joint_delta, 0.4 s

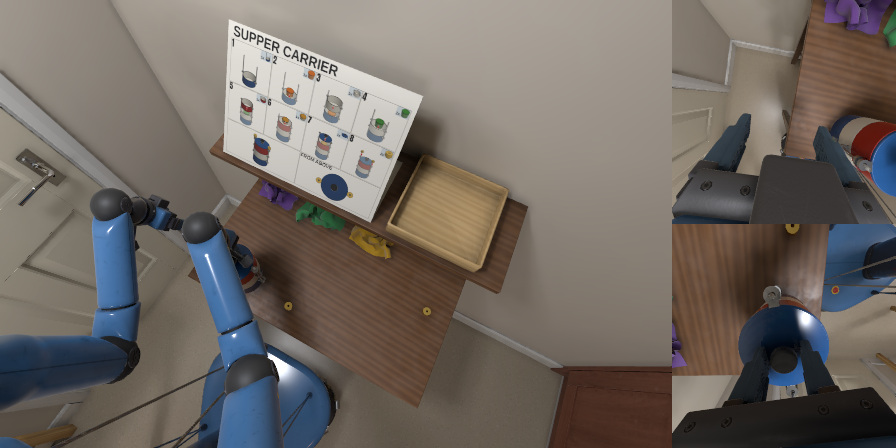R joints -51 26 80 0 -105 -49, 399 180 175, 0 0 -100, -98 -17 0, 40. L joints 31 -3 120 10 -100 -28, 424 378 193, 33 0 -95, 0 -100 0, 80. Torso joints 796. Base. Camera 293 -184 1037, 36 17 -92, 47 -88 2

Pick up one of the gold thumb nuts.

R503500536498467499502 B500500500
